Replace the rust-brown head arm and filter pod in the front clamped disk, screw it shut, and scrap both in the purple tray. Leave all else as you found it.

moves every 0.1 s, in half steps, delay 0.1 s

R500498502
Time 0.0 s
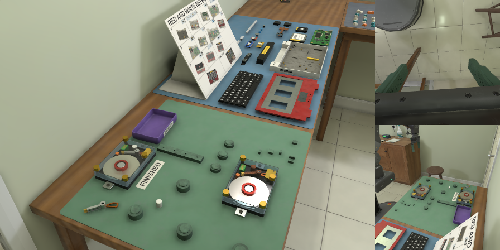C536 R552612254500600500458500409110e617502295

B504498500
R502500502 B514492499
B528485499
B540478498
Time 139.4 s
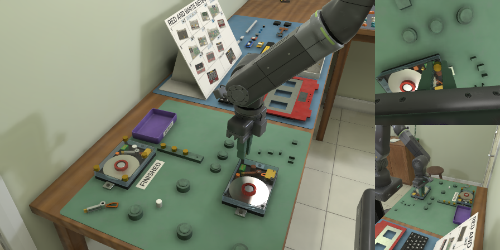C536 R534641410500600500562500578013e575508372

R486482503500566500500
R470486507500590500500
R458490510500606500500
R453494512500612500500
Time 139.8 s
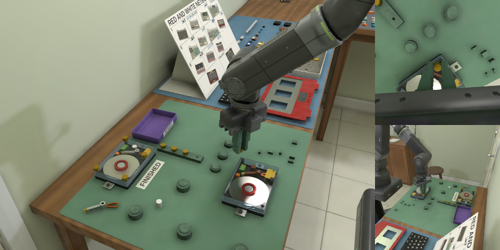C536 R530637411500600500589500546013e576508372

R453496512500614500500
R453498512500614502500
R453500512500614500500
R453500512500614500500
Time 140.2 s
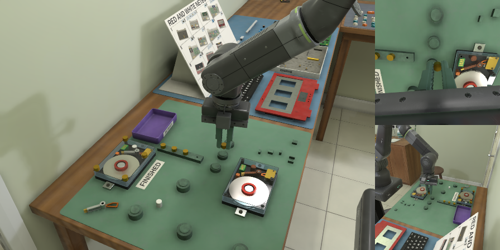C536 R520636414500600500594500465013e570511374

R453502512500614500500
R453506512500614500500
R455514512500612500500
R466526510500600502500
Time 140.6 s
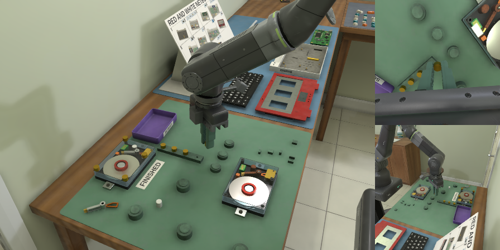C536 R508638417500600499527499404013e561517376

R480532505500582502500
R490526500500550500500
R498518500
R502510500
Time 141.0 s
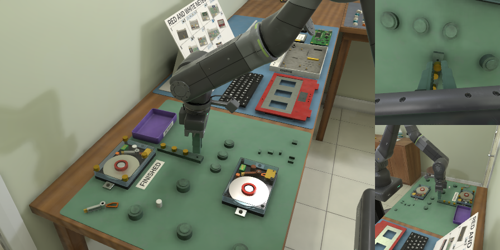C536 R504643418500600499479499402013e557520378

R504506500
R502504498
hold
hold
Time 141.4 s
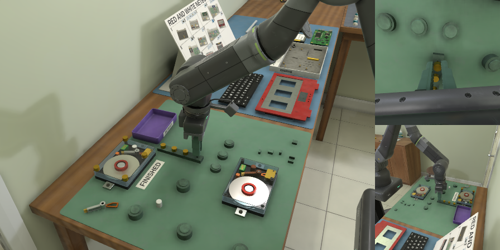C536 R504645418500600499478499402013e556521378

hold
R502502500502502500500
R502506500
R502510500500500500500
R502512500
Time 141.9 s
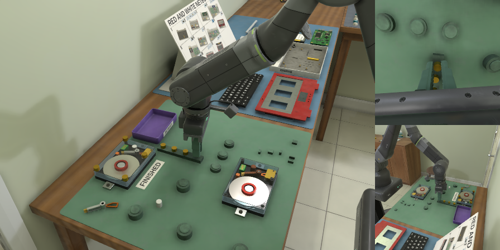C536 R504646418500600500477500403013e556522378

R502510500
R502506498
hold
hold
